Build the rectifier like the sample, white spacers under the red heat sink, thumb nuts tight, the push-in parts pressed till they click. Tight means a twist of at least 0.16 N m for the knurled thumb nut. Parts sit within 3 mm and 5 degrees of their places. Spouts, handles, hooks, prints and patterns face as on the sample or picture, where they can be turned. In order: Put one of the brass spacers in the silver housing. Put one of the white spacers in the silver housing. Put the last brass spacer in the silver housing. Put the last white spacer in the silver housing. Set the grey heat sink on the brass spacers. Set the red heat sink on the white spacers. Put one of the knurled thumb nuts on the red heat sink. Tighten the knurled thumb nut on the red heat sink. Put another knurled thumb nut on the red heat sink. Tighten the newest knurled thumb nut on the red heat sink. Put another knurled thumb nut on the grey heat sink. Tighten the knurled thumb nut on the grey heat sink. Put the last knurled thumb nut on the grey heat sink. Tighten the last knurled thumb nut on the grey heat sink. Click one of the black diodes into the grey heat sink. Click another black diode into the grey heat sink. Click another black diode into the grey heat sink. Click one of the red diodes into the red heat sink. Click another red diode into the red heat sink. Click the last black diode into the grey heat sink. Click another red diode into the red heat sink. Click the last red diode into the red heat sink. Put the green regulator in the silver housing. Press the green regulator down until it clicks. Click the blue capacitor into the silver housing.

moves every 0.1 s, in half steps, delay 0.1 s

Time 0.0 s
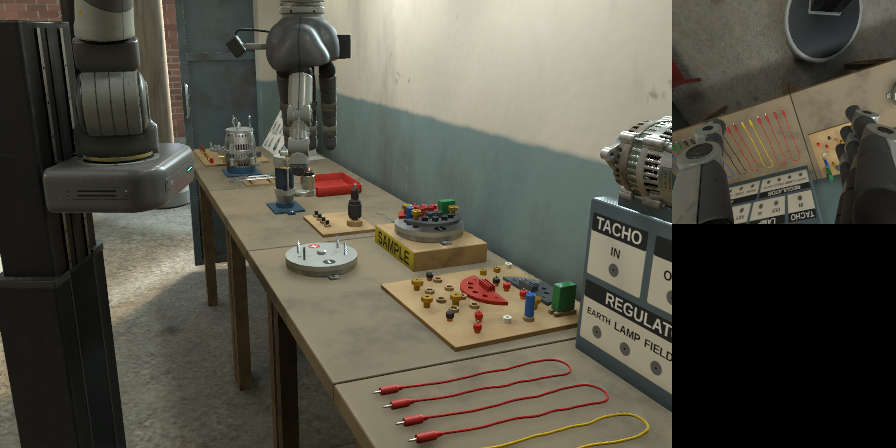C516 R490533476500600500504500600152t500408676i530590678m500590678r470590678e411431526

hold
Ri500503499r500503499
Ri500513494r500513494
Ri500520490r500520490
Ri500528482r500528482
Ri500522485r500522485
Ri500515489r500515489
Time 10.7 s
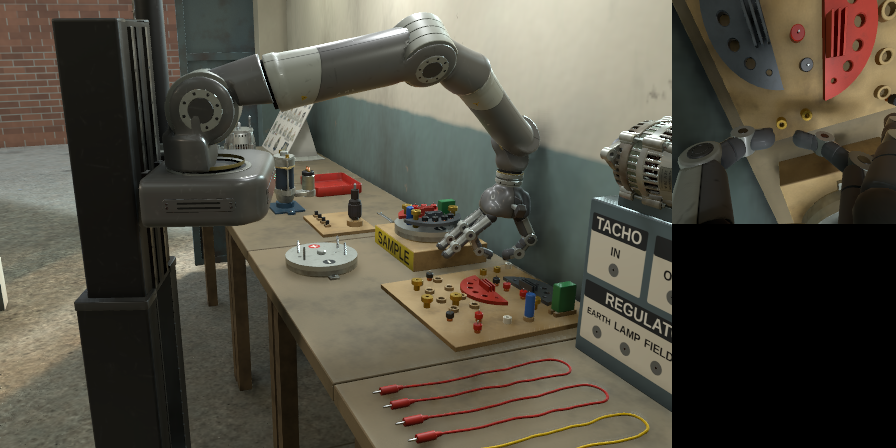C516 R593620602492600499400492495021t500477658i530625657m500521660r470625657e538502541

hold
hold
hold
R501498502
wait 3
R499510498501500502500
R499520496
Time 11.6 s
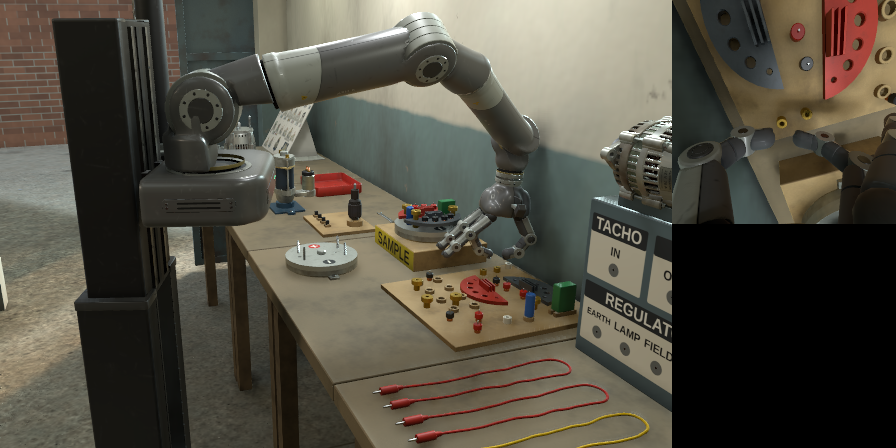C516 R593620602492600499400492495021t500477658i530625657m500521660r470625657e538502541

R499524496
R499520498
R498516501
R500514500t500504500m500496500
R501508498t500505500
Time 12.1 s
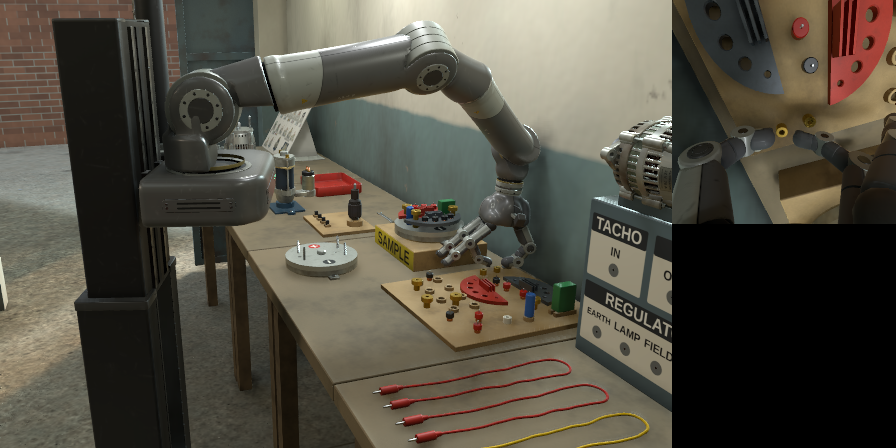C516 R593626601491600499401491495021t500477658i530625657m500521660r470625657e539506542

R501504498m500496500
Rt500504500m500496500
Rt500503500m500496500
Rt500499500m500499500
Rt500500499i500499501m500498499r500498501
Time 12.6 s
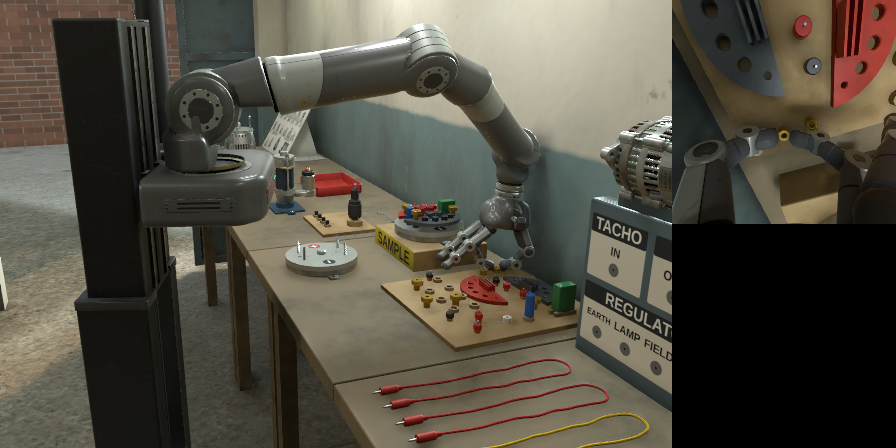C516 R593627601491600499401491495011t500482658i530625657m500516660r470625657e539507542

R498496501t500501498i500494505m500496498r500494505
R496478501i500493506r500493506
R490456501500502500500t500503499i500493506m500496498r500494505
R469440501500506500500i500492506m500496499r500492506
R449436503499510498500t500502501i500506495m500499502r500506495
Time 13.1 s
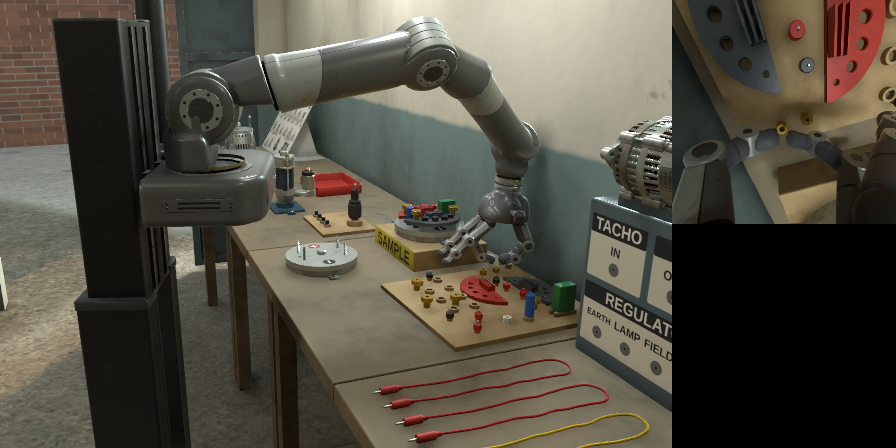C516 R591620601491600500400491497006t500483657i530618663m500512658r470618663e538498540

R461460501t500503501m500498502
Rt500504501m500497502
Rt500504501m500496501
R502502499501500502500t500504500
R498498501t500504500m500498500
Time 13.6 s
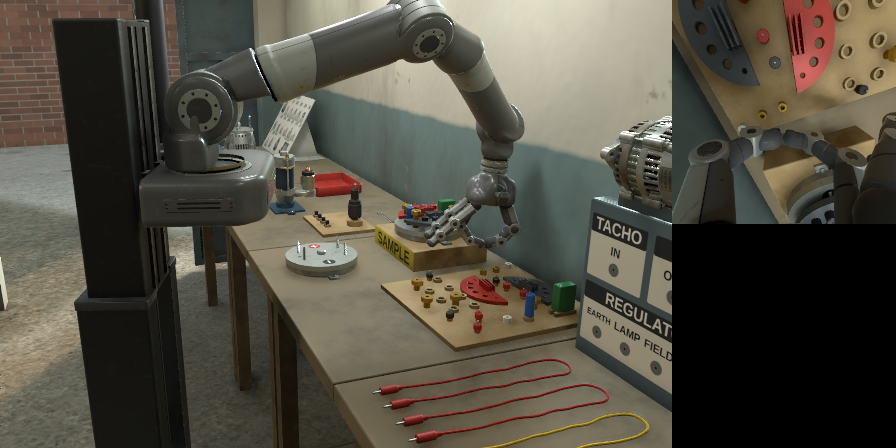C516 R585613602492600500400492501000t500487658i530624657m500509660r470624657e536492538

R504496499t500499500m500499499
R518492499500496500500t500496500m500503499
R530494497500494500500t500491500m500509499
R532516497500494500500t500490500m500512499
R529538498500494500500m500510500
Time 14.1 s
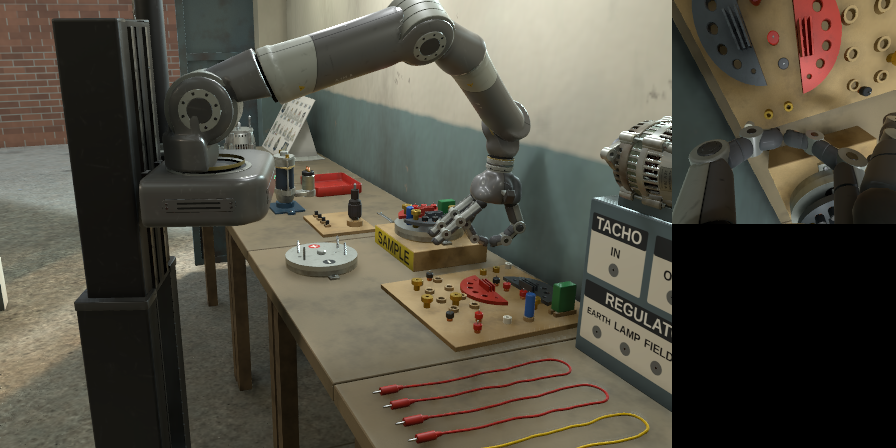C516 R589612601492600500400492498007t500483658i530624657m500513660r470624657e537496539

R516540499
R506528500500500500500
R499514498
R499506498t500499500
hold
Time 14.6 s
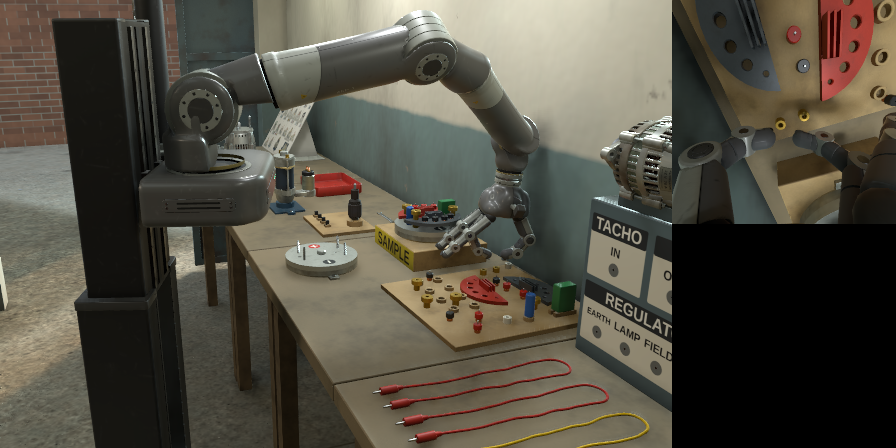C516 R592620601491600500401491496020t500477658i530624657m500521660r470624657e538501541

hold
hold
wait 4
R501510498
R501520498
R502522499
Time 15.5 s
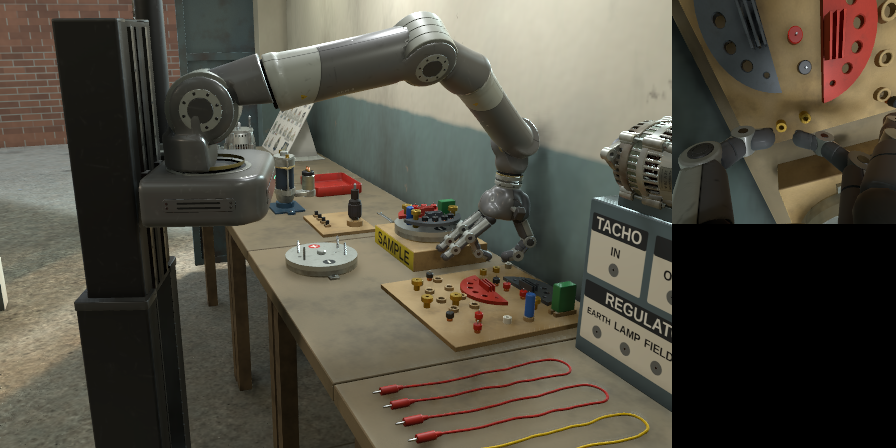C516 R592622601491600500400491496021t500477658i530624657m500521660r470624657e538502541

R501520502
R500516500
R500512500t500505500m500496500
R500508500m500495500
R498504501t500505500m500495500
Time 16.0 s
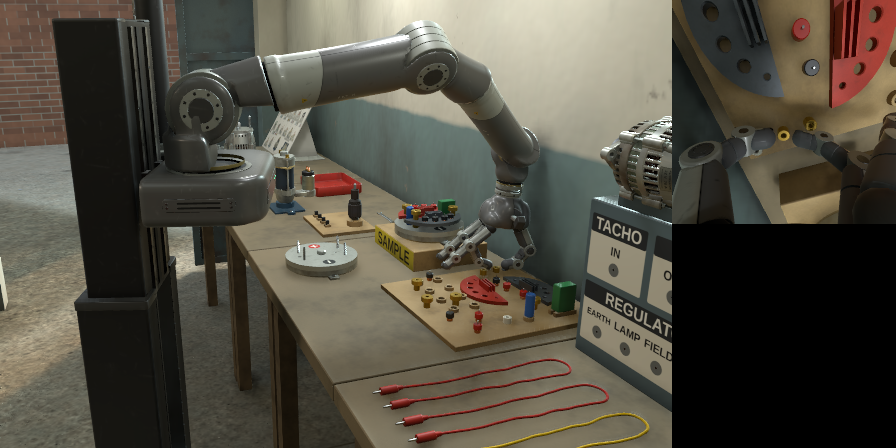C516 R593627601491600500400491496015t500480658i530624657m500518660r470624657e539506542

Rt500504500m500495500
R500500500t500503500m500495500
Rt500499499m500499499
Rt500500498i500497502m500496497r500497502
R498498501t500502497i500493506m500494496r500493506
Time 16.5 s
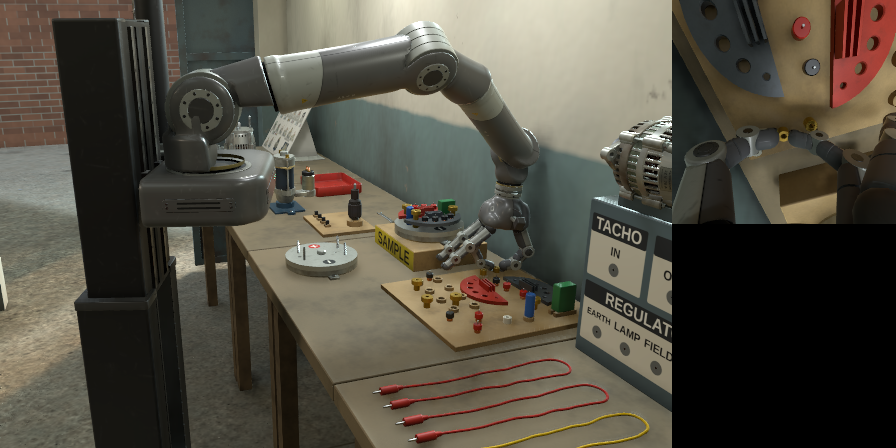C516 R593627601491600500400491496010t500482658i530624657m500515660r470624657e539506542

R496478499t500504498i500493506r500492506
R492456500500502500500t500503499i500492506m500497499r500492506
R471438502500506500500t500503499i500492506r500492506
R445434504500510500500t500504499i500492506m500496499r500492505
R424442504499512498500i500492505m500495498r500492505e477422473
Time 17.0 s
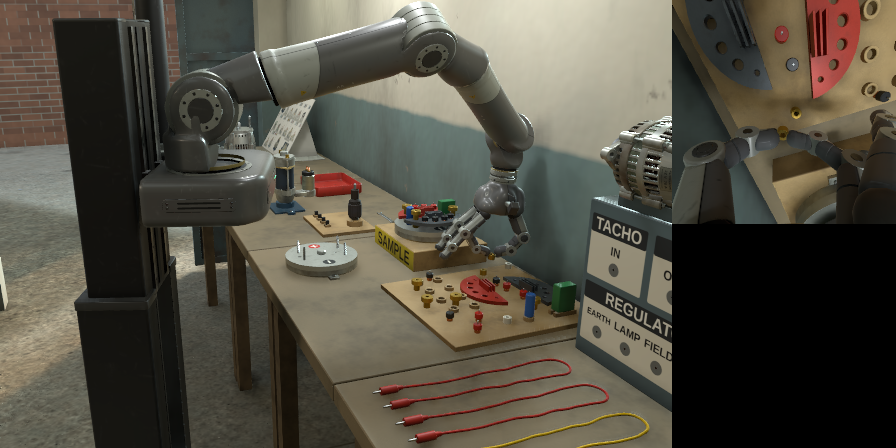C516 R588617601492600500400492499008t500482657i530613666m500513659r470613666e537498540

R412458505499514498500t500505498i500492505m500493497r500492505
R406474505500518500500i500493504r500493504
R400486507500518500500i500492504r500493504
R398494508500518500500i500493504r500492504
R400498507500518500500i500494503r500493504
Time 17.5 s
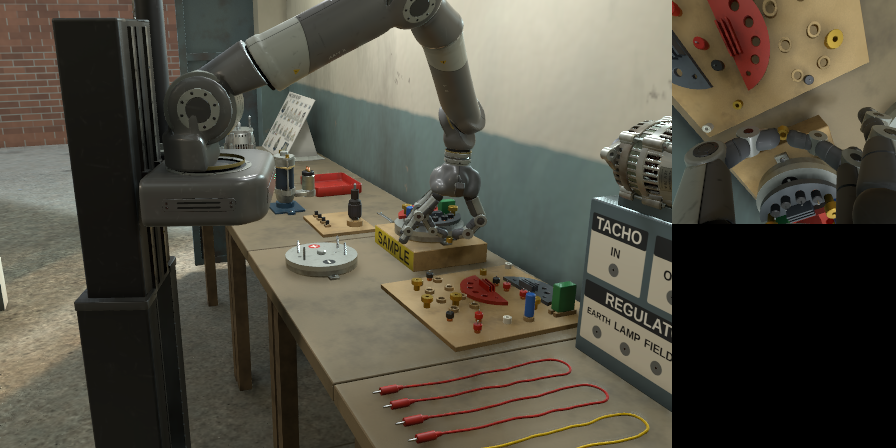C516 R562608603494600501401494515007t500483658i530602673m500513660r470602672e530478535

R400500507499518498500i500495502r500494503
R400500507498518499500
R400498507498518501500
R400498507500516500500
R400500507500516500500
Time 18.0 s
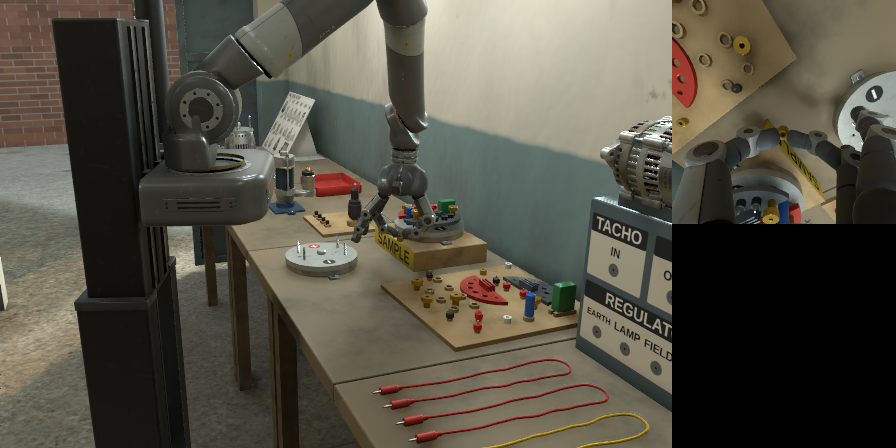C516 R534608605497600501405496532007t500483658i530595676m500513660r470595676e521465541

R400500507499518498500
R400500507499518498500i500499501e460472539
R400498507498518501500
R400498507498518501500
R400500509499518498500
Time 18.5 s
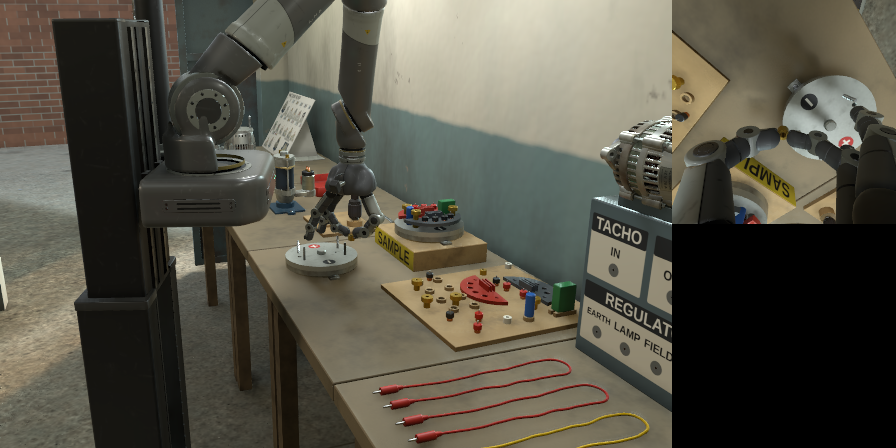C516 R506608607499600501412498548007t500483658i530595676m500513660r470595676e509456552

R400504507499518498500
R406506505498518501500
R430510504498512501500
R455514503500508500500
R480514502
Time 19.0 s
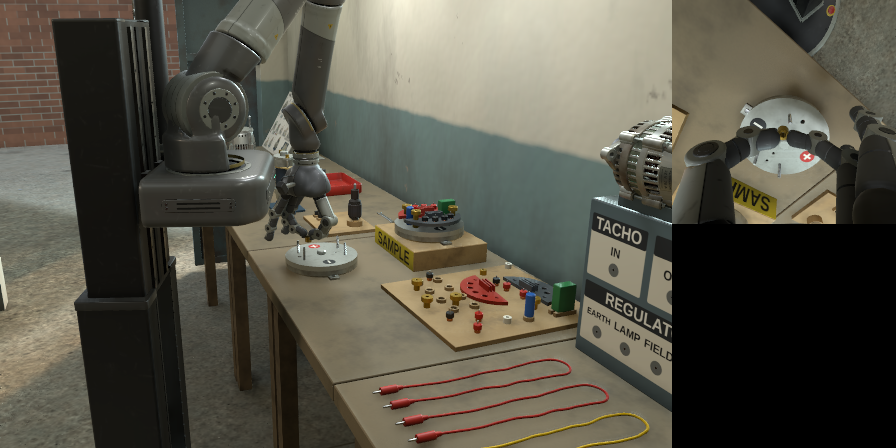C516 R482610609500600500420500560007t500483658i530595677m500513660r470595676e495451567

R496508499
R500504500
hold
hold
hold
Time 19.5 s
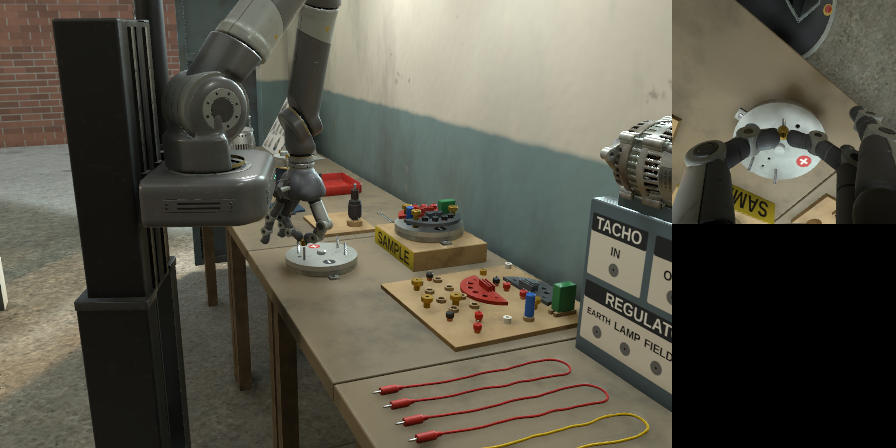C516 R480612609500600500421500561007t500483658i530595677m500513660r470595676e493452571

R502502501
R501504502
R501504502
R501506502
R500508500
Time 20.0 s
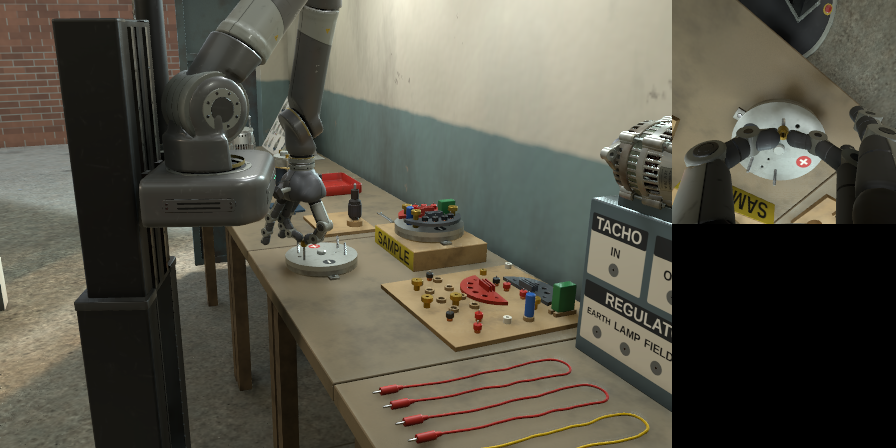C516 R480612610500600500421500561007t500483658i530595677m500513660r470595676e494453571

R500512500
R500516500
R499520498
R499520498
R500520500
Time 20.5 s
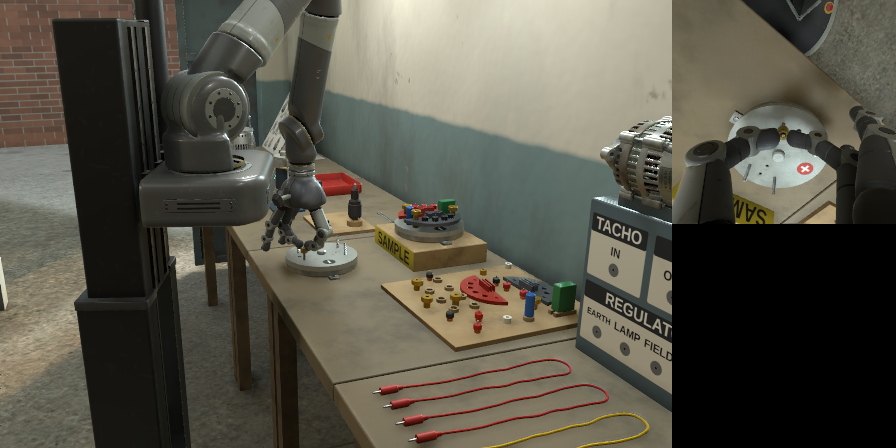C516 R480617609500600500421500561007t500483658i530595677m500513660r470595676e494456576

R500518500
R500514500
R500510500
R500506500
hold
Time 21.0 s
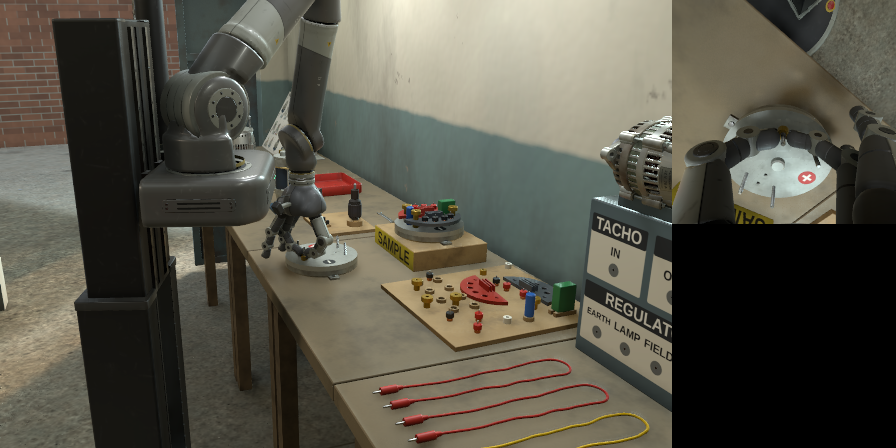C516 R480621610500600500421500561007t500483658i530595677m500513660r470595676e493459580

hold
Rt500503499m500496499
Rt500500499m500499500
Rt500498500m500502500
Rt500497500m500503500
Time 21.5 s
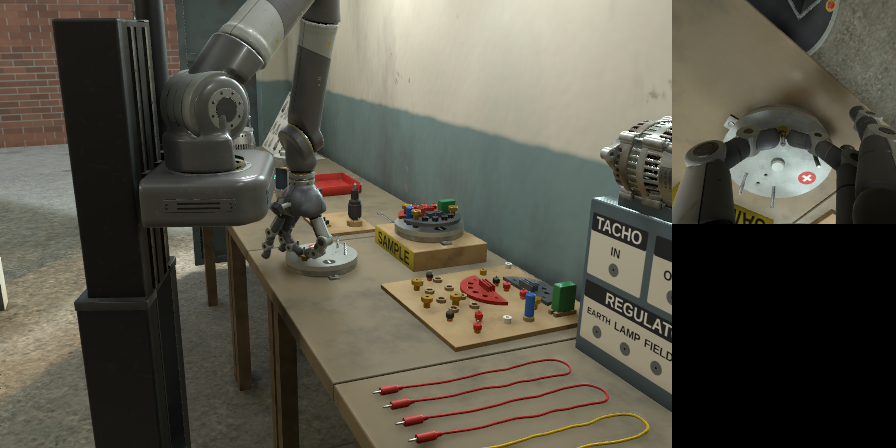C516 R480621610500600500421500561008t500483658i530595677m500513660r470595676e493458580

Rt500495500m500505500
Rt500495500i500514493m500506500r500513493
Ri500519490r500517491
Ri500518489r500517490
Ri500512491r500515490
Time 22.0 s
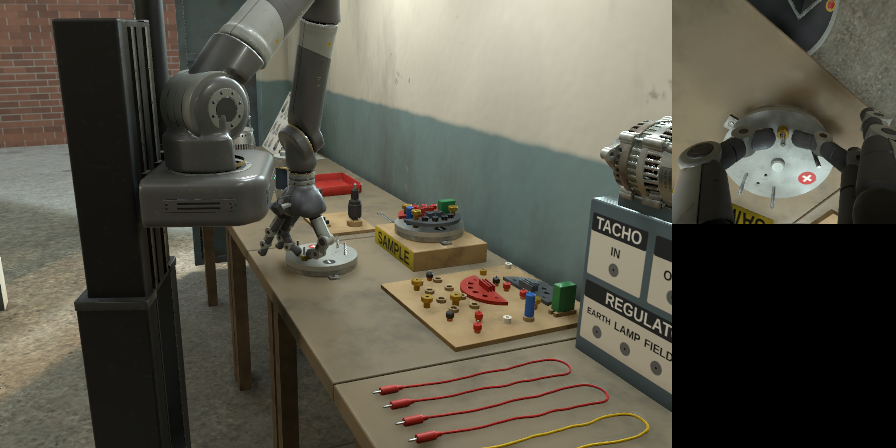C516 R480621610500600500421500561019t500477657i530609669m500520660r470608669e493459580

Ri500509493r500513490
Ri500510492r500510492
Ri500508494r500506495
R500486500r500504497
R500462500i500502498
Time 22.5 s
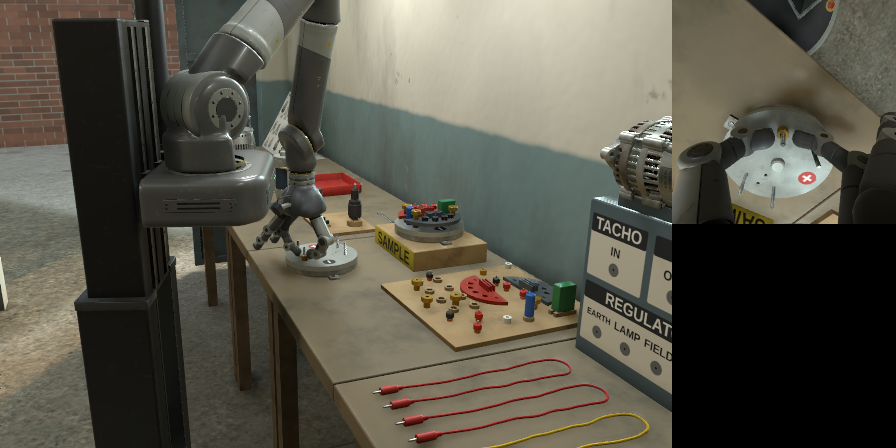C516 R480621610500600500421500561021t500476657i530624658m500520660r470623658e493459580

R515448487500504500500
R539446470501512502500i500502498
R562458454501522504500i500504497
R576476442501528504500
R584492437501528504500i500502498
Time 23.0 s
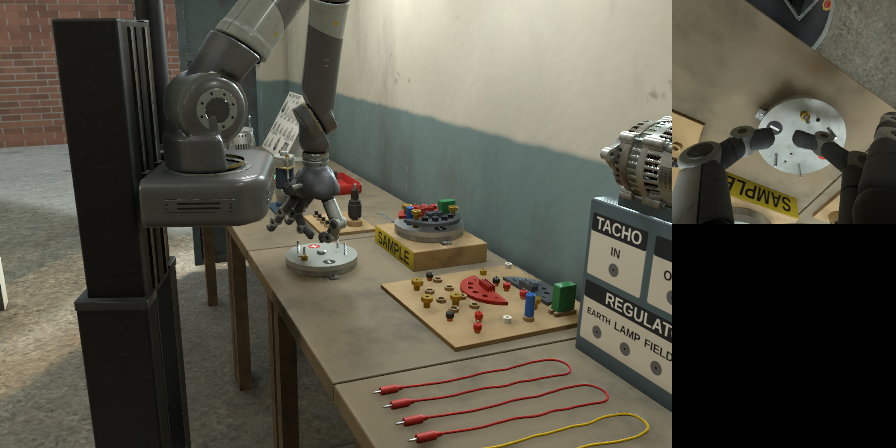C516 R490608602499600501429498570021t500476658i530624658m500521660r470625657e496450563

R586498437502528501500
R586500437502530501500
R585500435502530501500
R587500434502528501500
R586500437502528501500
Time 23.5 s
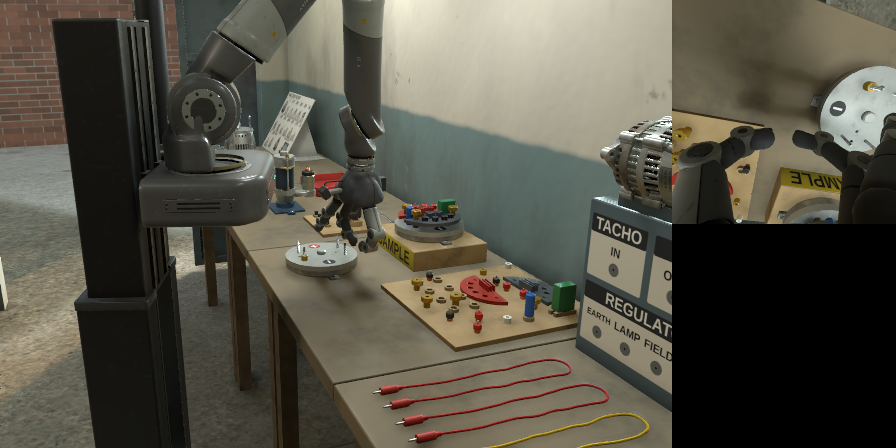C516 R514608584497600505451495587021t500476658i530625657m500521660r470625657e505449542

R584500437502530501500
R584500437502530501500
R586500437504528499500
R584500437504528499500
R584500437502530499500
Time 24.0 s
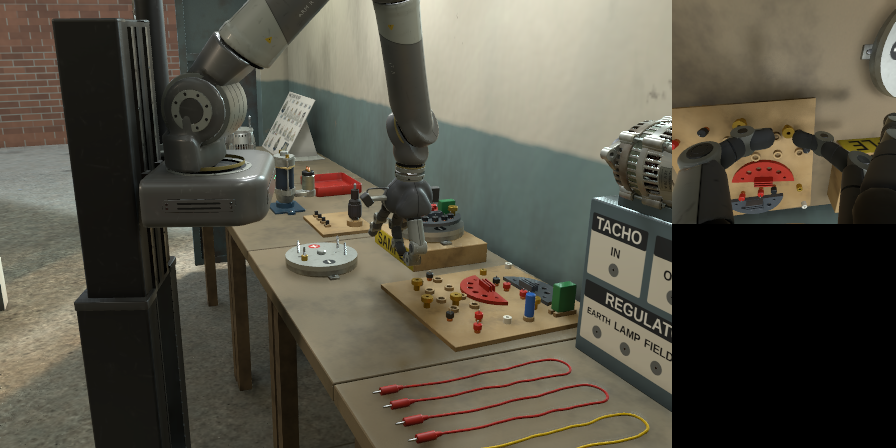C516 R538608567498600509477491597021t500476658i530625657m500521660r470625657e511453522

R584500437502530501500
R586500437504528499500
R585502435504528499500
R583502436504530499500e512530448
R584504437504530499500
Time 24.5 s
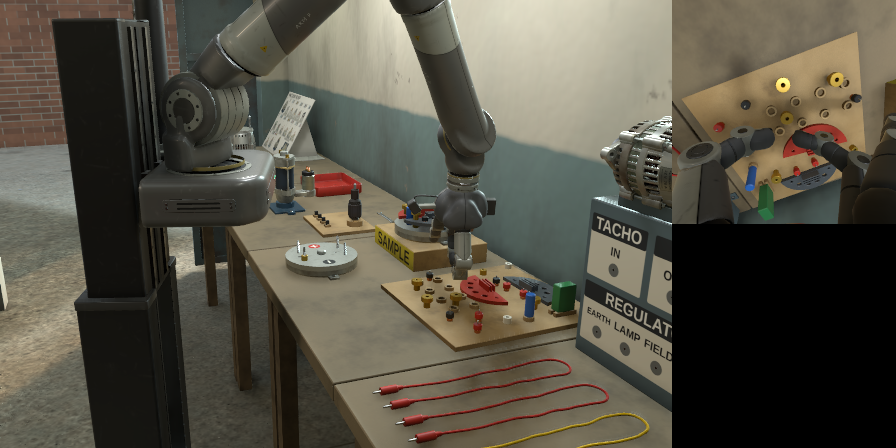C516 R562608549500599513505487599021t500476658i530625657m500521660r470625657e514460506

R582516440504528499500
R577534444501526498500
R560546455501520498500
R534548475501512498500
R513538488
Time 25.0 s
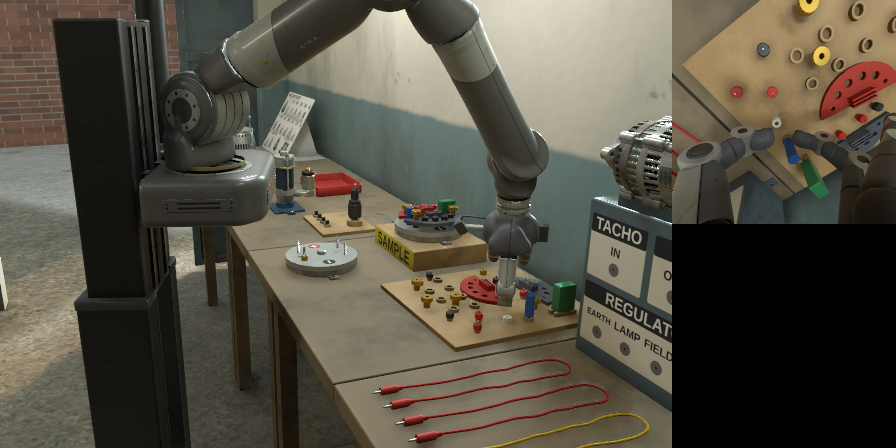C516 R582616534503599515529484595021t500476658i530625657m500521660r470625657e520472496

R504520499
R501506502
R500502500
hold
hold
hold
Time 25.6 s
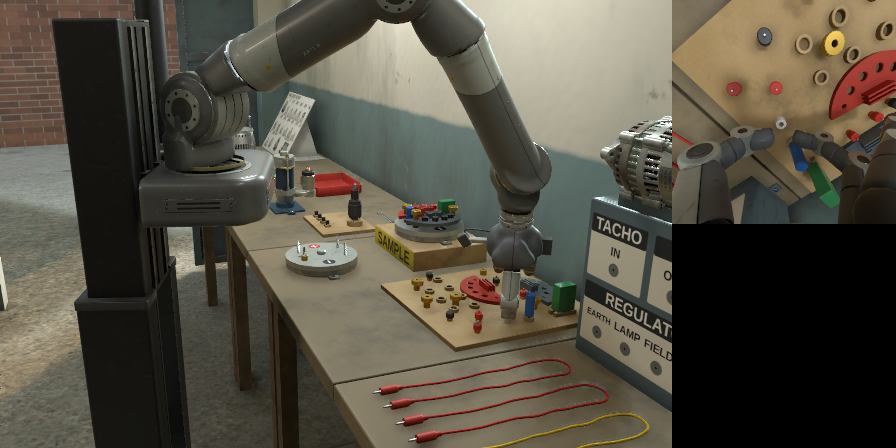C516 R583620534505599515529484594021t500476658i530625657m500521660r470625657e523476496

R496508501
R497518503
R499522502
R500520500
R498516501500502500500
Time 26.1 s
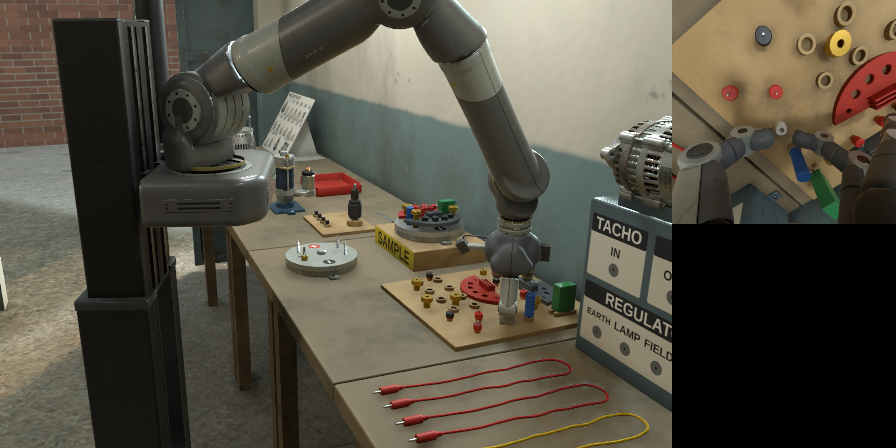C516 R582625534505599515529484594021t500476658i530625657m500521660r470625657e525479496

R498512501t500504500m500496500
R500508500t500505500m500495500
R500504500
R500502500t500504500m500495500
Rt500503500m500495500
